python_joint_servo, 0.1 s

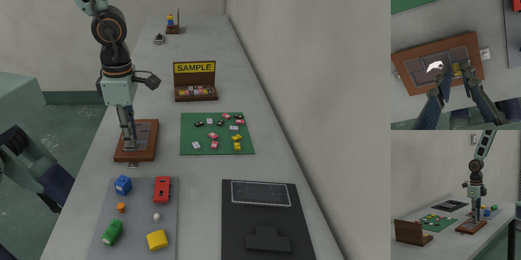R joints -26 26 3 132 -3 22 12, 338 169 842, 0 0 -100, 33 -94 0, 21. Torso joints 350. Camera 661 -300 1272, -24 76 -60, 95 30 0
arm.servo_j([-0.458, 0.450, 0.048, 2.310, -0.051, 0.377, 0.210])
arm.gripper.move(0.021)
torso.move(0.350)

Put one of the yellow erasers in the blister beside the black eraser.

arm.servo_j([-0.456, 0.425, 0.051, 2.312, -0.049, 0.399, 0.208])
arm.gripper.move(0.030)
